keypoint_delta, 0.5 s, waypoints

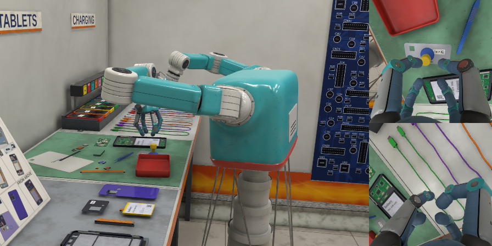R -90 388 1778, -35 94 2, 94 35 -2, 6, tips 0 0 123, 19 0 91, 0 19 91, -19 0 91. L -111 415 1459, 10 99 -3, -85 7 -52, 39, tips 0 26 123, 26 0 123, 0 -26 123, -26 0 123. Base. Camera 1303, 1 25 97, 100 -4 0

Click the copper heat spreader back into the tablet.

R500500500496499500504502500i500500501m500501500r500500501 L499500500503499503495499498t500500500i499500500m500500500r500500500
